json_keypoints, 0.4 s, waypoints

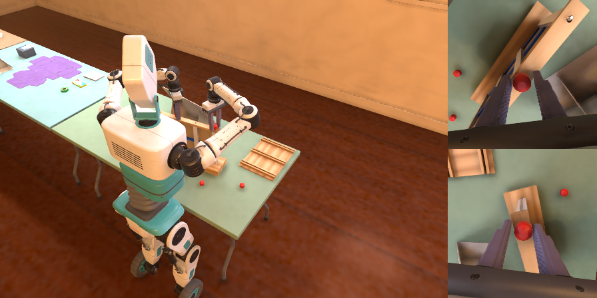R 465 -49 311, 0 0 -100, -97 22 0, 37. L 428 182 310, 0 0 -100, 59 81 0, 37. Base. Camera -609 -839 1334, 62 42 -66, 57 -82 1
{"right": {"points": [465.2, -49.5, 430.5, 493.1, -55.8, 310.5, 437.2, -43.0, 310.6]}, "left": {"points": [427.6, 181.8, 430.5, 444.7, 204.7, 310.5, 411.1, 158.3, 310.5]}, "base": [0.0, 0.0, 0.000]}

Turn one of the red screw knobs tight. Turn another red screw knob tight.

{"right": {"points": [465.0, -49.0, 430.5, 487.2, -31.2, 310.4, 442.5, -67.0, 310.5]}, "left": {"points": [428.2, 182.3, 431.5, 419.3, 208.8, 311.4, 437.1, 154.3, 311.7]}, "base": [-0.1, -0.1, 0.000]}
